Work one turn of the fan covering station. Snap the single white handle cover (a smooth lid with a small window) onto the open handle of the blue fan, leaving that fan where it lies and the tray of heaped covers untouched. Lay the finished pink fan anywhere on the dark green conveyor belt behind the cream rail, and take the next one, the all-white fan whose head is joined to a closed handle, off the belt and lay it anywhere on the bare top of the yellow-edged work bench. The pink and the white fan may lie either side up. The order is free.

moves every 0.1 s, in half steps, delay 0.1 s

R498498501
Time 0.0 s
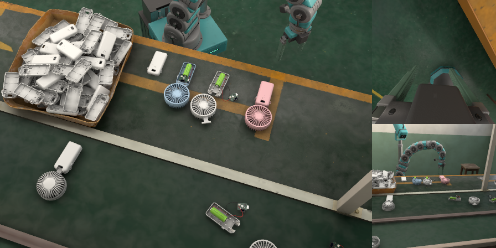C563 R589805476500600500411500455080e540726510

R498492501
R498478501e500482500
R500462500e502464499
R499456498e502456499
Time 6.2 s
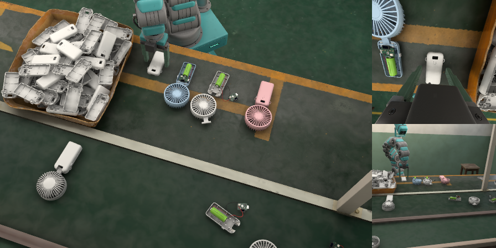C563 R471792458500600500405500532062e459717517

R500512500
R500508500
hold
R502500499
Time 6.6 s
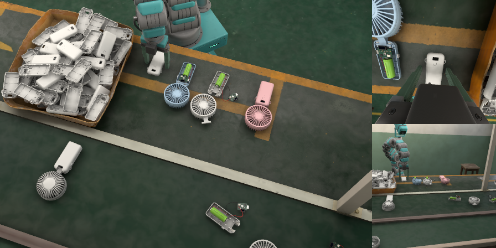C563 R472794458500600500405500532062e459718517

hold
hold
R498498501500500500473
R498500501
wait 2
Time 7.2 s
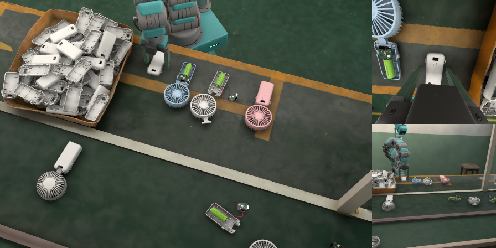C563 R471794458500600500405500532062e459718517

hold
hold
hold
hold
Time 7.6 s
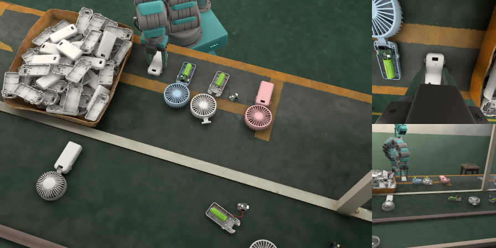C563 R471794458500600500405500532043e459718517

R498496501
R498490501500500500490
R503480501
R504470500
R509462495498500501500
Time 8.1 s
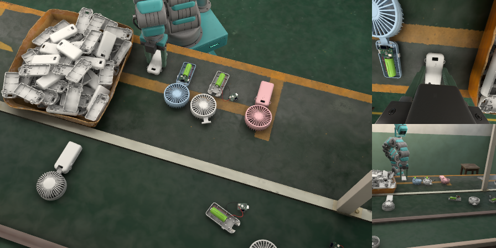C563 R472790458500600500405500532043e460716517

R515460490
R530470484498500501500
R541482478498500501500
R544492476496500502500
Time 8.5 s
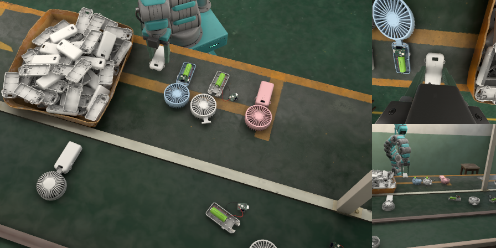C563 R476783456500600499405500533043e466713514

R546498475
R547500477497498499500
R547500477496498500500
R548502476496500500500
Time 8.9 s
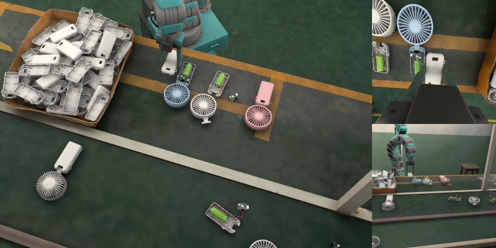C563 R486783450499600497405500532043e474712510

R547506477496500500500
R533512482
R521514489
R510514497
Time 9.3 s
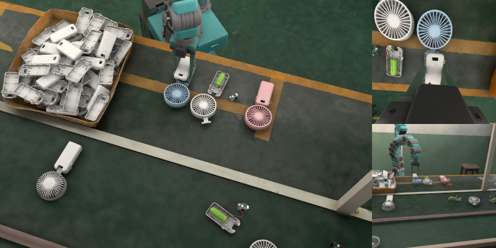C563 R495785445498600495405500532043e479712506

R503510501
hold
hold
hold
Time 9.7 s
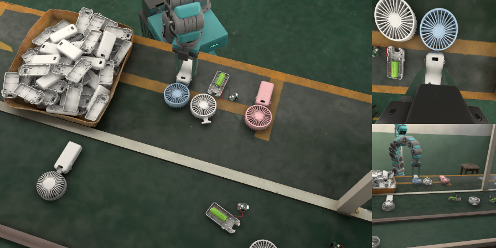C563 R496786445498600495405500532043e479712506

hold
R498502501
R498504501
R496504502
R496504502
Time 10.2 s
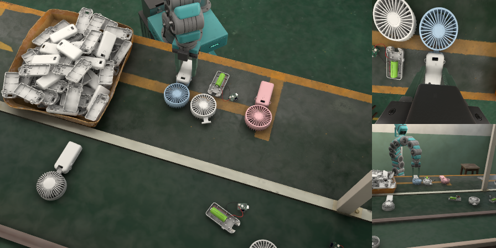C563 R496787445498600495405500532043e479713506

R496504502
R498502501
R500502500
R500504500
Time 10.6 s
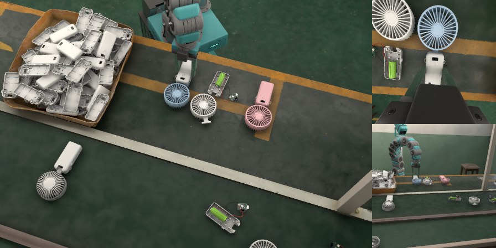C563 R496788446498600495405500532043e478713506

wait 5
R500500500
hold
R500500500
R497502499
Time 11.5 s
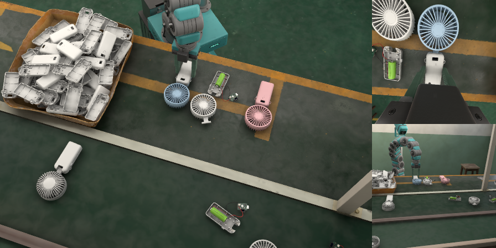C563 R496789445498600495405500532043e478713506

hold
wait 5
R501498502
R501500502
R500502500
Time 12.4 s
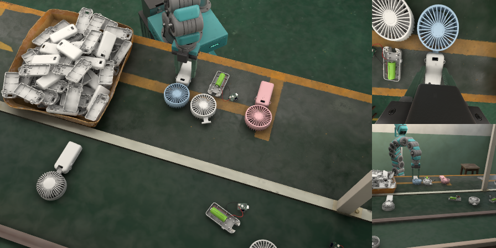C563 R496789445498600495405500532043e478713506

hold
R498502501
hold
R500504500
R500506500
hold
R500508500
hold
R500510500
hold
R500512500
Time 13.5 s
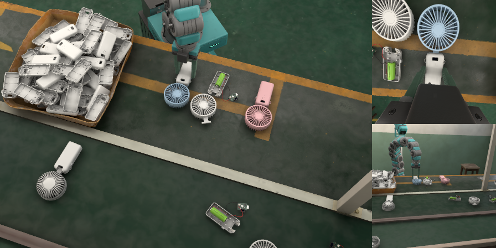C563 R496790445498600494405500532043e478713506

R502512499
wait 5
R502514499
R501516497
R499518498
R499520498
hold
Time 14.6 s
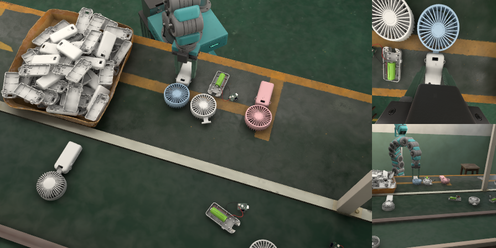C563 R496790445499600494405500532043e478713506

R499522498
R499524498e491512496
hold
hold
hold
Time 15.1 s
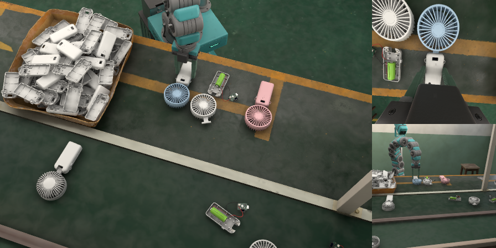C563 R496790445498600494405500532043e478714506

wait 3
R499522498
R500520500
R500516500
R498514501
R499510503
R499508503
R499504503
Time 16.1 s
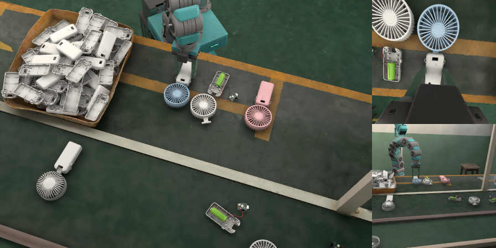C563 R496790445498600494405500532043e478714506

R499500503
R498498501
R500494500
hold
R500498500
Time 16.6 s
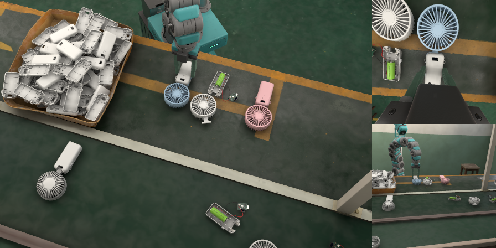C563 R496789445498600495405500532043e478714506

hold
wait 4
R500502500
hold
R500502500
